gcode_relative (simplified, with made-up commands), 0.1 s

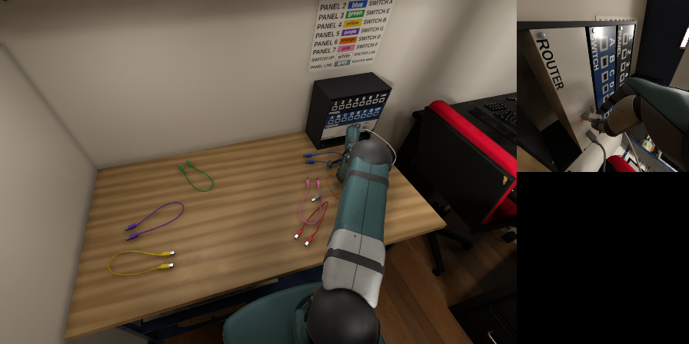R 696 -456 908, 65 -71 -28, 41 2 91, 2, tips 15 33 124, 16 56 126, 7 44 66. Base. Head -15 49. Camera 15 153 1562, 64 -17 -75, -26 -97 0

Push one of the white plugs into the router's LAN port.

G91 G1 X1.1 Y-0.3 Z0.9 A0.0 B0.0 C0.0 S0.0
